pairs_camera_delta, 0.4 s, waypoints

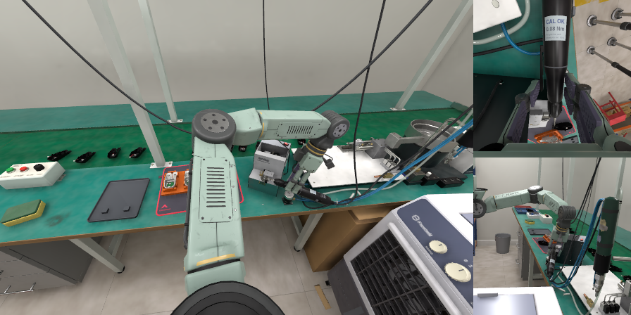R 206 95 652, -32 79 53, -16 51 -85, 42. Base. Camera 544, 0 -75 -66

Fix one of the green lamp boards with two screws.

position x=+2 y=+10 z=+7 rotation rx=+0.0 ry=+0.0 rz=-0.1 | base forward=+0 left=+0 turn_left=+0.0
